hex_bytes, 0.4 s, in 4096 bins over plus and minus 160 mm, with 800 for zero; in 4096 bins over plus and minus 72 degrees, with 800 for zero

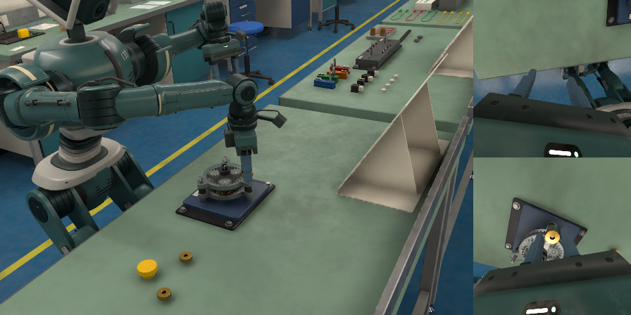R -11 572 1012, 1 100 -1, 10 -1 -100, 34. L -57 483 1426, 12 98 -17, -79 0 -61, 61. Base. Camera 669, -3 46 89, 100 6 0

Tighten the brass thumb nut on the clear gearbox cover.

8008008008037FF2D7B11800800800800800800715800800800
